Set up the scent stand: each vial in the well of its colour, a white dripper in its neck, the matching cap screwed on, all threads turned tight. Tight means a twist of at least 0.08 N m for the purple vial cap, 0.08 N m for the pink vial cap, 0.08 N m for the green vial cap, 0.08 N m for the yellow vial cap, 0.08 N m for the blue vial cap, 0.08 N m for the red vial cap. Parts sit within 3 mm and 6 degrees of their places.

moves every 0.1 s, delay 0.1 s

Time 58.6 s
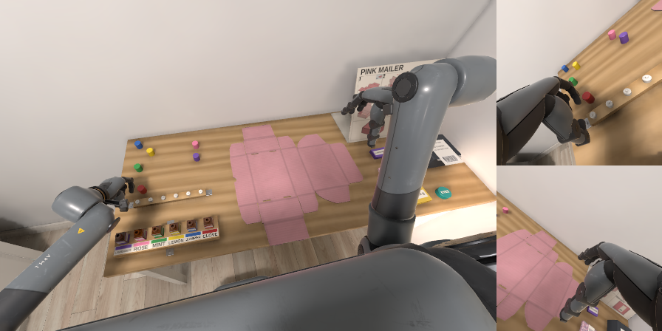C556 R571594349501600500478500597096t517487622i529606623m506607625r482607621e571615271 L397662327500600500519500402017t517477607i526431609m506456575r487460566e389593216

Lt500498500
Lt500501500i500501500
Lt500497499i499504498m500500498r500500499
Lt500499500i500501500m500501500r500500501
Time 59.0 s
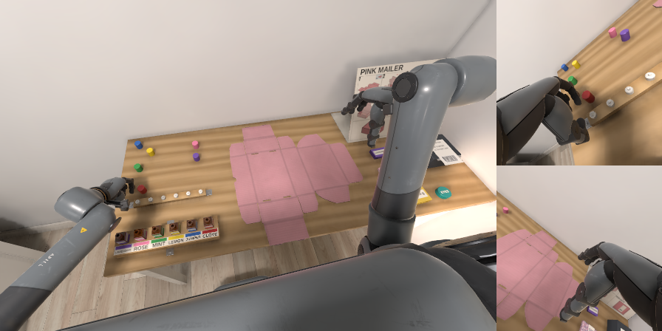C556 R571594350501600500478500597096t517487622i529606623m506607625r482607621e571615271 L396663328500600500519500402016t517477608i526433609m506456575r487460566e389594217

Lt500496499i500503499m500500499r500500499
Lt500499500i500497501m500500501r500500501
hold
Lt500501501
Li500499500
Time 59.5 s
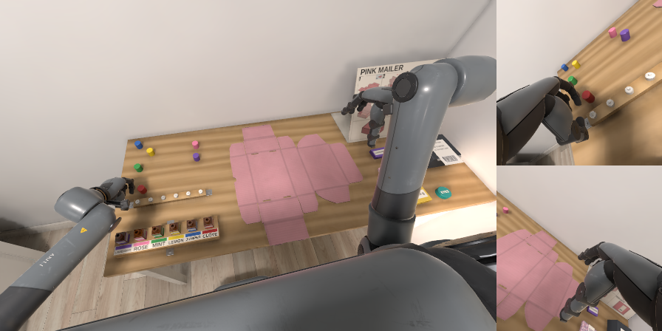C556 R571594350501600500478500597096t517487622i529606623m506607625r482607621e571615271 L396663327500600500519500402013t517474607i526434609m506456575r487460566e390594217

hold
L501501500
L504507500
L507514501t500497500i500502500
L507517501t500495500i500505500
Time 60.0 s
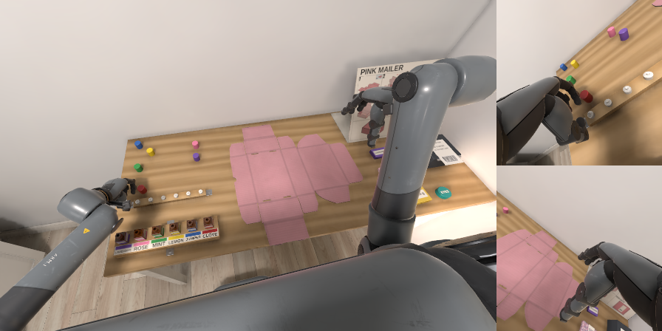C556 R571594350501600500478500597096t517487622i529606623m506607625r482607621e571615271 L397666327500600500519500402014t517474608i526433609m506456575r487460567e390595217

L505516501e505506504
L502511500i500505500
Li500505500
L500500500t500499500i500505500
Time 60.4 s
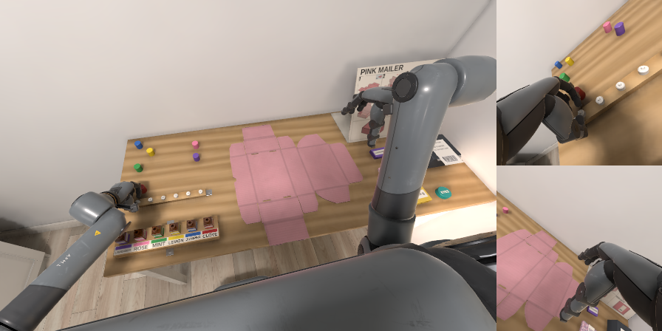C556 R571594349501600500478500597096t517487622i529606623m506607625r482607621e571615271 L399671328500600500519500402006t517470608i525438609m506456575r487460567e393598218

Lt500498500i500505500
Lt500497500i500505500
Lt500496500i500505500
Lt500500499i500501499
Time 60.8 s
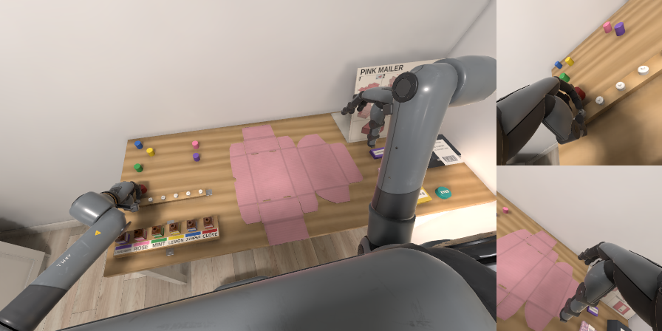C556 R571594350501600500478500597096t517487622i529606623m506607625r482607621e571615271 L399671328500600500519500402002t517468608i525444609m506456575r487460567e393598218

Lt501497498i500502498m500500498r500500498
Li500503497m500500497r500500497
Lt501494498i500505498
Lm500500497r500500497
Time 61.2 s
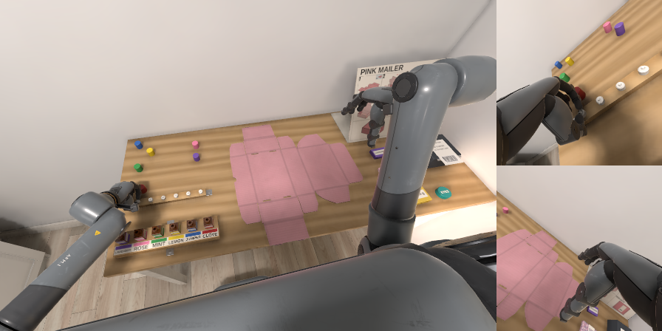C556 R571594349501600500478500597096t517487622i529606623m506607625r482607621e571615271 L399671328500600500519500402002t517468608i525444609m506456573r487460565e393598218

Lm500500497r500500497
L500500500m500500497
L500496500m500500497r500500497
L500489499
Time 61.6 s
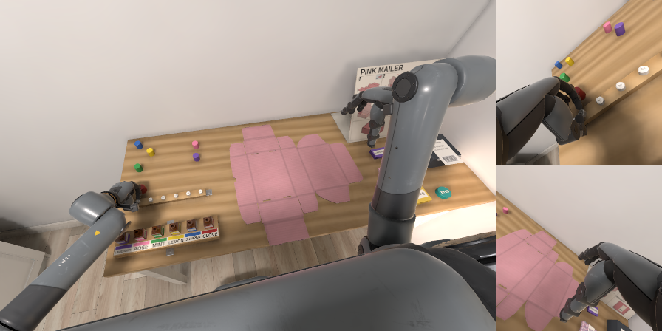C556 R571594349501600500478500597096t517487622i529606623m506607625r482607621e571615271 L399671328500600500519500402002t517468608i525444609m506456569r487460561e393598218

L500479497m500500497r500500497
L500471491
L500465474m500500497r500499498
L500464456
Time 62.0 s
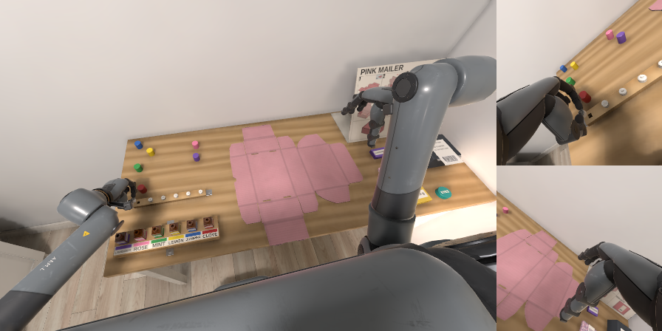C556 R571594349501600500478500597096t517487622i529606623m506607625r482607621e571615271 L399661325500600500519500402002t517468608i525444609m506456566r487460558e390594215

L501473443
L502486439m500499498r500499499
L501499450
L500507465
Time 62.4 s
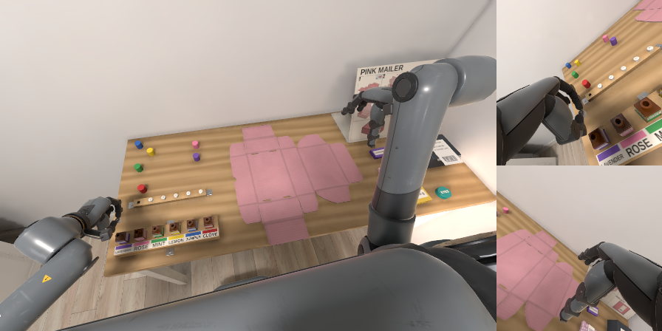C556 R571594350501600500478500597096t517487622i529606623m506607625r482607621e571615271 L400651302500600500519500402002t517468608i525444609m506456564r487458557e388580195

L500507482
hold
hold
hold
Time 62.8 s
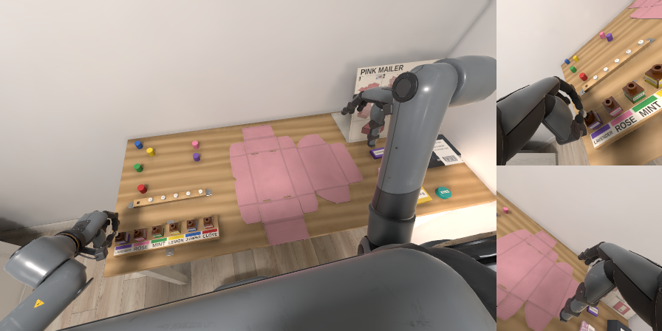C556 R571594349501600500478500597096t517487622i529606623m506607625r482607621e571615271 L400653295500600500519500402002t517468608i525444609m506455563r487458557e391577186

hold
L500501500500500501500
L500503500
L500504500
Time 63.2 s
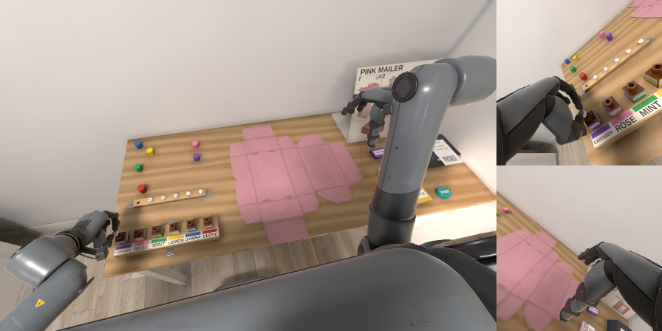C556 R571594350501600500478500597096t517487622i529606623m506607625r482607621e571615271 L399653295499600500519500402002t517468608i525444609m506455563r487458557e391577186

L500505500
L500505500
L500504500
L500504500
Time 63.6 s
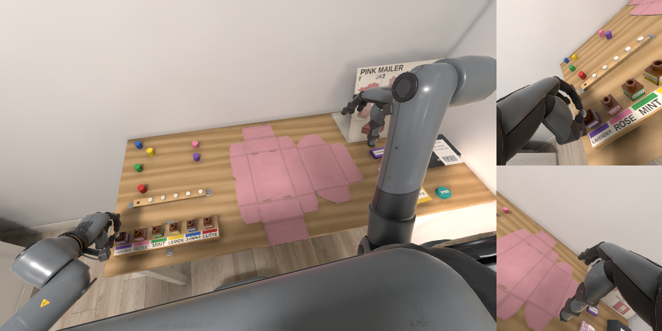C556 R571594349501600500478500597096t517487622i529606623m506607625r482607621e571615271 L399656295499600500519500402002t517468608i525444609m506455563r487458557e392578187

L500504500
hold
hold
hold
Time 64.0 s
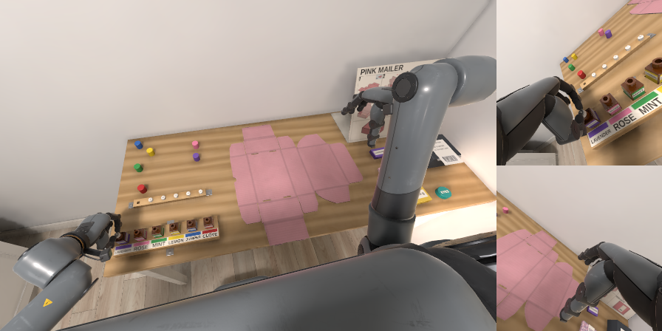C556 R571594350501600500478500597096t517487622i529606623m506607625r482607621e571615271 L399657295499600500519500402002t517468608i525444609m506455563r487458557e392579187

Lt501497499i500503499
Lt500501500i500501500
Li500499500
L500499500t500502500i500498500
L500493501t500503500i500496500
L501487506t500505500i501493500m500501503r500501502
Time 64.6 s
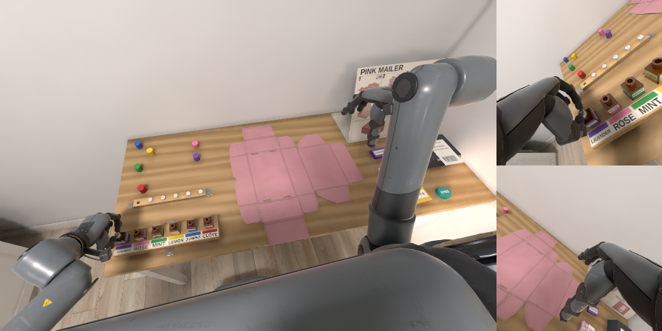C556 R571594349501600500478500597096t517487622i529606623m506607625r482607621e571615271 L399656295499600500519500402004t517470608i525443609m506455563r487458557e392579187

L505489521t500507501i501490500m500500506r500501505e490503519
L508494538t501503500m500499507r500501507
L510501548i500496500m500500506
L511507551500500499500t500499499m500500505r500501505
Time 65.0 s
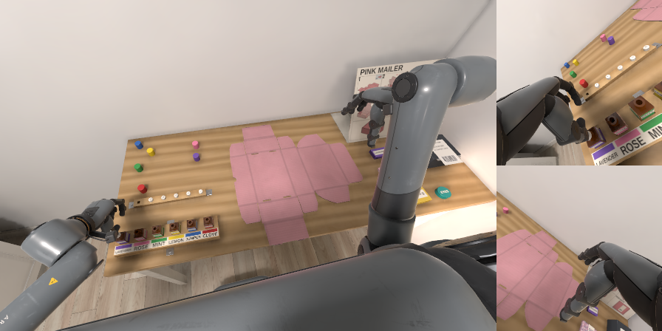C556 R571594350501600501478500597096t517487622i529606623m506607625r482607621e571615271 L402653306499600500519500402015t517475608i526433609m506455569r487459562e389581194

L511514548500500499500m500501504
L511518543m500501503
L508520531r500500501
L505519519m500500501
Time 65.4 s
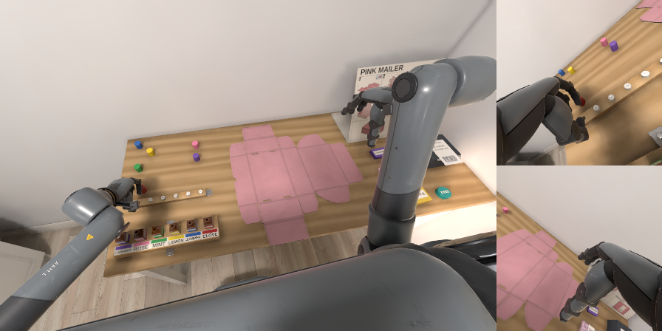C556 R571595349501600500478500597096t517487622i529606623m506607625r482607621e571615271 L407659326500600500519499402013t517474608i526433609m506456574r487460566e390594213

L502512508
L500504502
L500500500
hold
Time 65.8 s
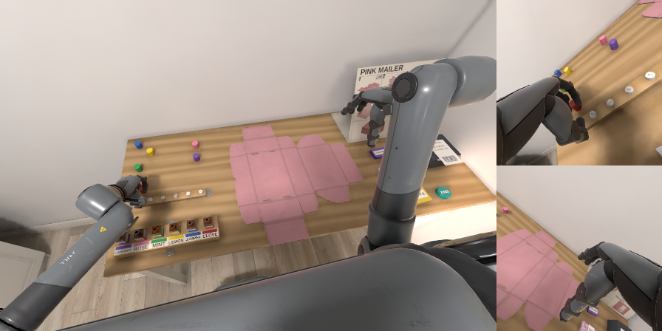C556 R571595349501600500478500597096t517487622i529606623m506607625r482607621e571615271 L407664329500600500519500402013t517474608i526433609m506456575r487460566e393598219

hold
hold
L504507501
L508514501500500499500t500497500i500503500
L507517501t500495500i499505500
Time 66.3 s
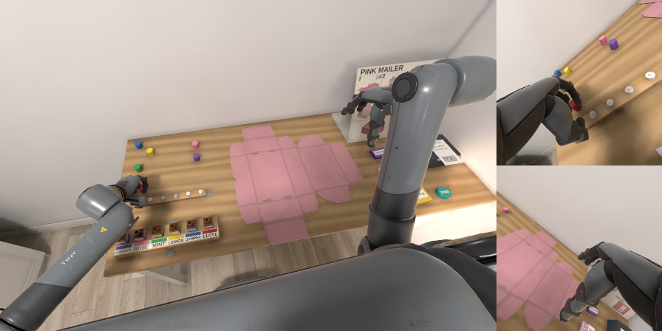C556 R571595349501600500478500597096t517487622i529606623m506607625r482607621e571615271 L408665330500600500519500402013t517474608i526433609m506456575r487460566e394599219

L504516501500500500500i499505500
L502511500i499505500
Li499505500
Lt500499500i499505500
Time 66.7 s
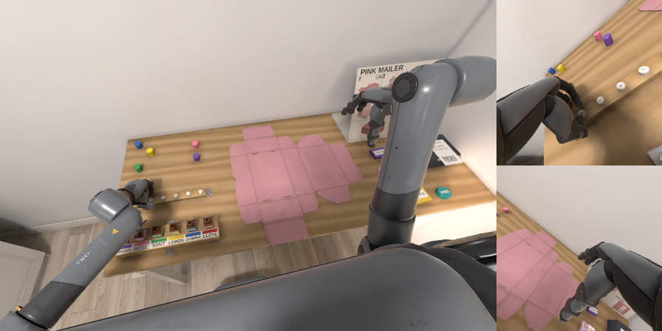C556 R571595349501600500478500597096t517487622i529606623m506607625r482607621e571615271 L410671330501600500519500402006t517470608i525438609m506456575r487460566e397602220

Lt500498500i499506500
Lt500497500i499506500
Lt500500499i500501499
Lt501498498i500502497m500500499r500500499
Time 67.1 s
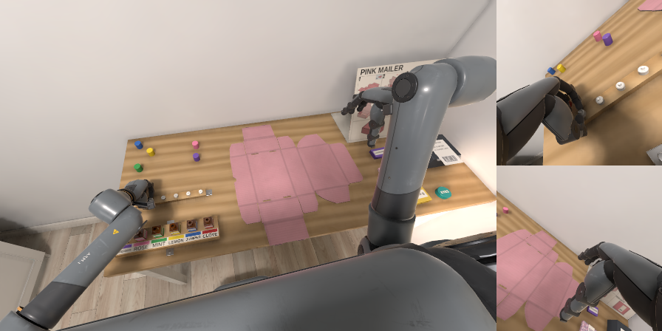C556 R571595350501600500478500597096t517487622i529606623m506607625r482607621e571615271 L410671330501600500519500402002t517469608i525444610m506456575r487460566e397602220

Lt501497498i500503497m500500497r500500497
Lt501495498i500504498
Li500505498m500500497r500500497
Lm500500497r500500497
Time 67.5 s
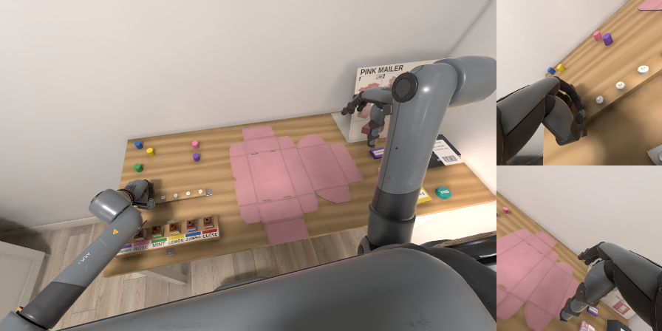C556 R571595349501600500478500597096t517487622i529606623m506607625r482607621e571615271 L410671330501600500519500402003t517469607i525444609m506456572r487460564e397602220

Lt501494498m500500497r500500497
L500499500m500500497r500500497
L500495500
L500489499m500500497r500499497
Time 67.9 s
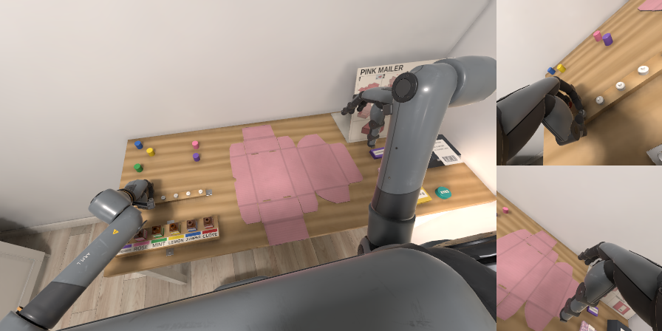C556 R571595349501600500478500597096t517487622i529606623m506607625r482607621e571615271 L410671330501600500519500402002t517469607i525444609m506456569r487460561e397602220

L500480497
L501472492
L502465475m500500497r500499499e485481476
L503465457e485473461
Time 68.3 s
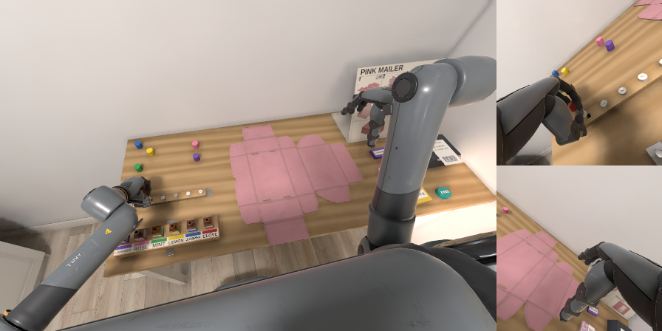C556 R571595349501600500478500597096t517487622i529606623m506607625r482607621e571615271 L410663328501600500519500402002t517469607i525444609m506456566r487459558e394599218

L504473444
L505485440m500499499r500499499
L505498450
L503507465
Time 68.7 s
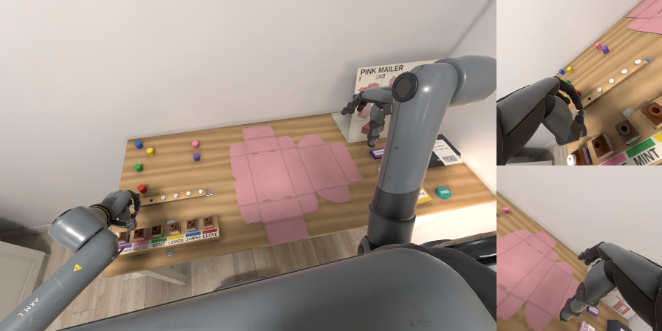C556 R571594350501600500478500597096t517487622i529606623m506607625r482607621e571615271 L412651307501600500519500402002t517469607i525444609m506456564r487458557e391587198

L501507483
hold
L500501500
hold
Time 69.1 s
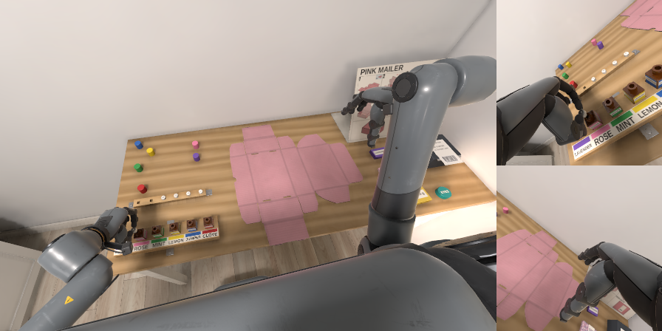C556 R571594349501600500478500597096t517487622i529606623m506607625r482607621e571615271 L413653298501600500519500402003t517469607i525444609m506455563r486457557e393584189

hold
L500501500500500501500
L500502500499500502500
L500504500
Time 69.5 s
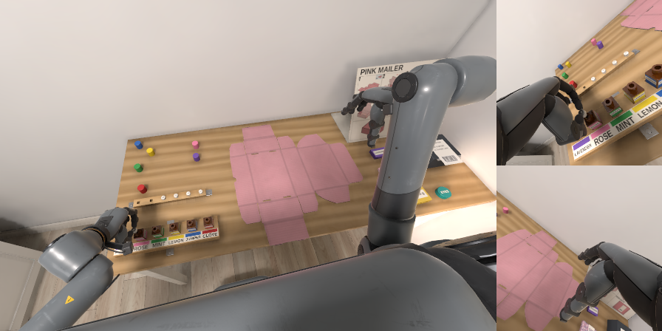C556 R571594350501600500478500597096t517487622i529606623m506607625r482607621e571615271 L413654298500600500519500402003t517469607i525444609m506455563r486457557e393584189

L500506500500500500500
L500506500
L500504499
L500503500
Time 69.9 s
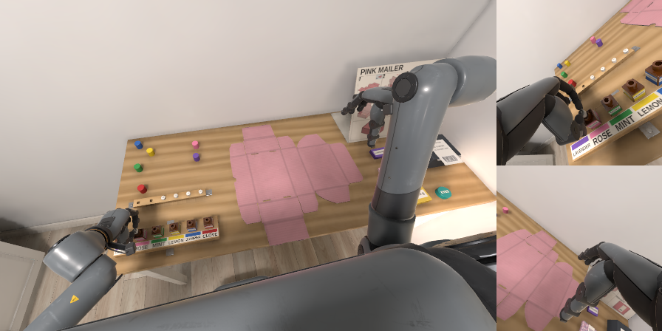C556 R571594349501600500478500597096t517487622i529606623m506607625r482607621e571615271 L413656298499600499519500402003t517469607i525444609m506455563r486457557e394585190

L500504500
hold
hold
hold
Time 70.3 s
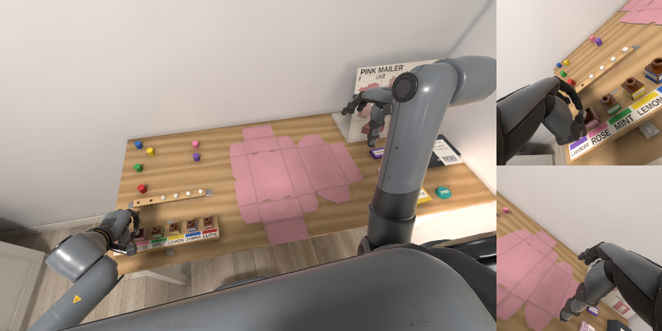C556 R571594349501600500478500597096t517487622i529606623m506607625r482607621e571615271 L413657298499600500519500402003t517469608i525444609m506455563r486457557e395586190

hold
L500500500
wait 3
Lt501497499i500503499
Lt500499500i500501500
Lt500501500i500499500
L500499501t500502500i500498500
L500492504t500503500i500497500
L502485512t500505500i501492500m500501503r500501502
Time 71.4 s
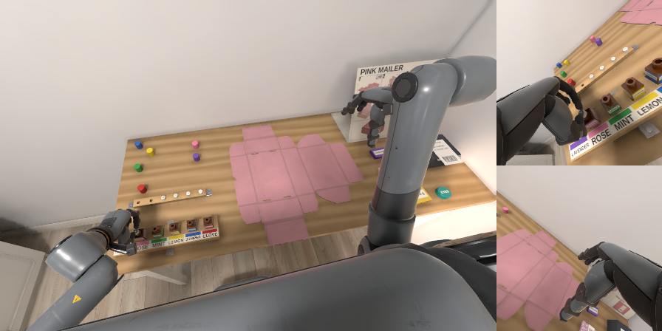C556 R571594350501600500478500597096t517487622i529606623m506607625r482607621e571615271 L413656298499600499519500402004t517470608i525443609m506455563r486457557e395586190

L506489533t500507501i501490500m500500506r500501505
L509499552t501503500m500500506r500500506
L510509561500500499500t500501500m500500506r500501505
L510517560m500500505r500501505
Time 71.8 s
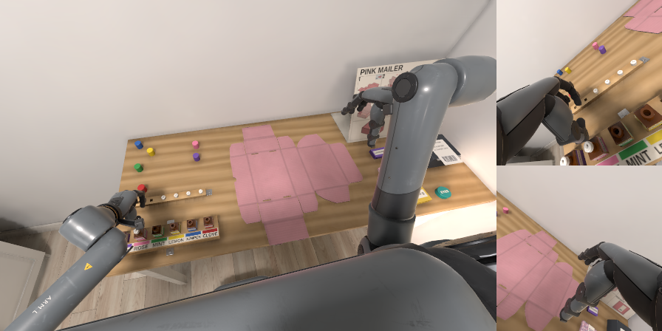C556 R571594350501600500478500597096t517487622i529606623m506607625r482607621e571615271 L415654314499600500519500402015t517475608i526433609m506455569r487458562e393592202

L508523545m500501505r500501504
L505523528r500501503
L502515512
L501505503
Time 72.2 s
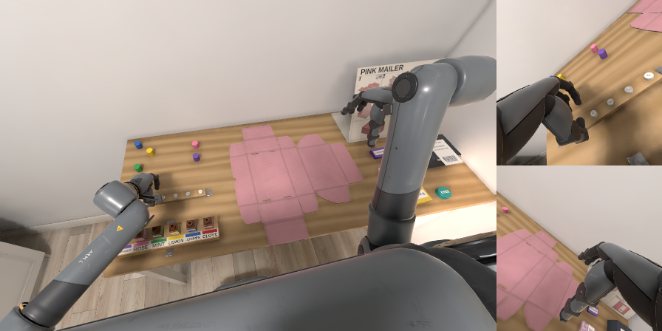C556 R571595349501600500478500597096t517487622i529606623m506607625r482607621e571615271 L418663331500600499519499402014t517475608i526433609m506456574r487460566e397602221

L500501500
hold
L500501500
L504507501
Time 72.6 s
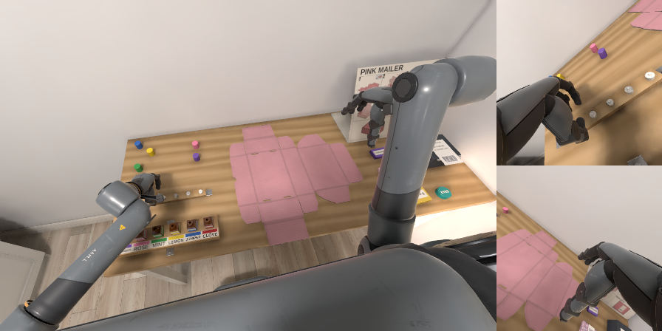C556 R571594349501600500478500597096t517487622i529606623m506607625r482607621e571615271 L418663332500600500519500402014t517475608i526433609m506456575r487460566e398603222

L507514501t501497500i500503500
L507517501t500495500i499505500
L505516501
L502510500i500505500
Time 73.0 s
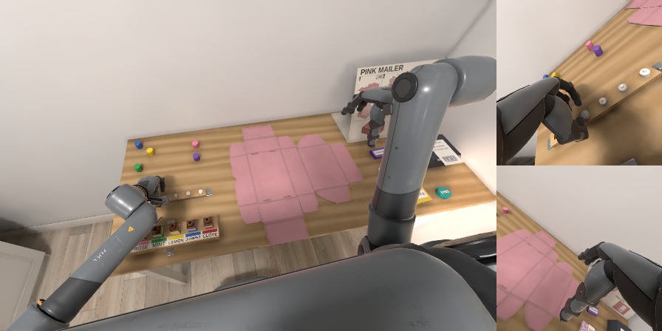C556 R571594349501600500478500597096t517487622i529606623m506607625r482607621e571615271 L421669332500600500519500402009t517472608i526436609m506456575r487460566e400605223

Li499505500
Lt500499500i499505500
Lt500498500i499505500
Lt500497500i499505500
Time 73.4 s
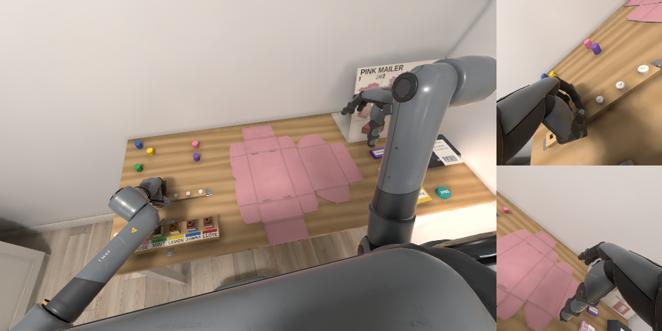C556 R571594350501600500478500597096t517487622i529606623m506607625r482607621e571615271 L421671332500600500519500402004t517469608i525442609m506456575r487460566e402606223

Lt500496500i499505500
Lt501500499i500501499
Lt501497498i500503497m500500498r500500498
L500501500i500503497m500500497r500500497
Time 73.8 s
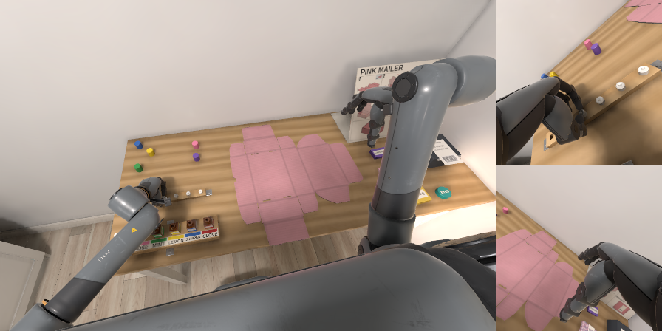C556 R571594350501600500478500597096t517487622i529606623m506607625r482607621e571615271 L421671332500600500519500402002t517469608i525444610m506456575r487460566e401606223

Lt501494498i500505498
Lm500500497r500500497
Lm500500497r500500497
L500499500m500500497
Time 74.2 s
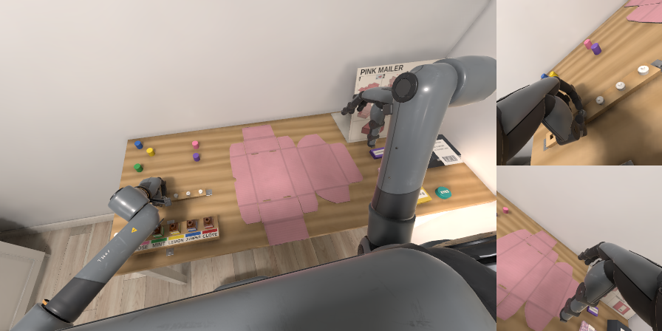C556 R571594350501600500478500597096t517487622i529606623m506607625r482607621e571615271 L421671332500600500519500402002t517469608i525444609m506456571r487460563e402606223

L500495500m500500497r500500497
L500490499
L500480497i500506497m500500497r500499497e491493497
L501471491e488490492
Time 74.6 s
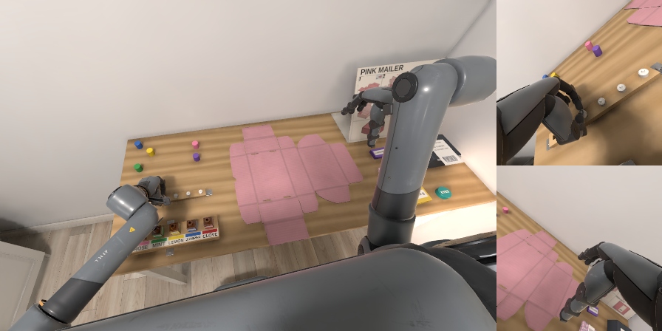C556 R571594349501600500478500597096t517487622i529606623m506607625r482607621e571615271 L421668332500600500519500402002t517468608i525444610m506456568r487460560e401605222

L503465475m500500497r500499498e487486478
L506465458e488482462
L508473445
L509485440m500499499r500499499
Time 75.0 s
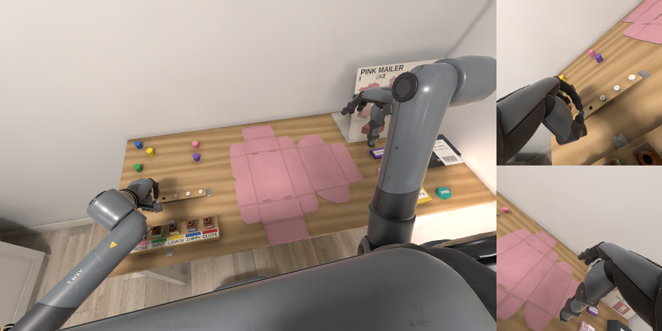C556 R571595349501600500478500597096t517487622i529606623m506607625r482607621e571615271 L423653319500600500519500402002t517469608i525445610m506456565r487459557e396600213

L508498451
L506507466
L503507483
hold
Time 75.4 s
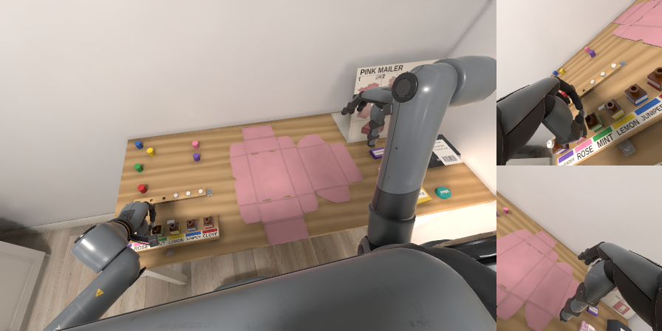C556 R571594350501600500478500597096t517487622i529606623m506607625r482607621e571615271 L426653301500600500519500402002t517469608i525445610m506455564r487458557e397592195

hold
hold
hold
L499502500
